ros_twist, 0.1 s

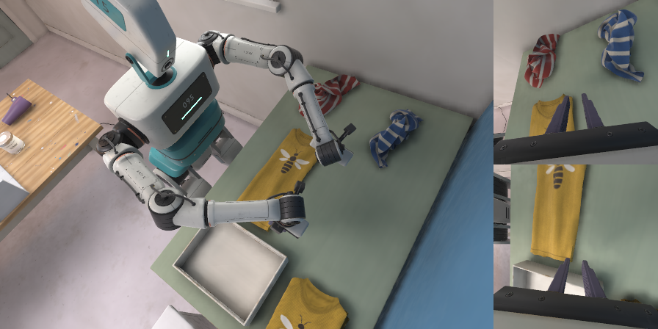R 525 -127 82, -29 0 -96, 96 0 -29, 30. L 536 232 79, -20 59 -78, 97 -1 -26, 30. Base. Camera 770 -321 1004, -43 30 -85, 80 57 -20

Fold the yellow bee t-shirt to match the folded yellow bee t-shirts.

right_twist: {linear: {x: -0.051, y: 0.018, z: 0.017}, angular: {x: 0.07, y: -0.18, z: 0.26}}
right_gripper: {position: 0.030}
left_twist: {linear: {x: -0.004, y: -0.019, z: 0.014}, angular: {x: -0.16, y: -0.07, z: -0.17}}
left_gripper: {position: 0.030}
cmd_vel: {linear: {x: 0.000, y: 0.000}, angular: {z: 0.00}}
